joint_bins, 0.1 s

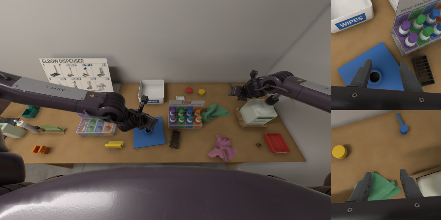R joints 88 69 -110 93 -40 -20 -60, 590 -419 163, 53 -11 -84, -21 -98 0, 50. L joints 100 42 -126 130 -36 -39 -49, 420 70 177, 49 -28 -83, -50 -87 0, 50. Torso joints 824. Base. Head 0 57. Camera 125 -1 721, 54 0 -84, 0 -100 0

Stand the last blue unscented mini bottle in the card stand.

128 128 128 128 128 128 128 117 127 130 128 128 128 128 126 115 128 128 128 128 128 128
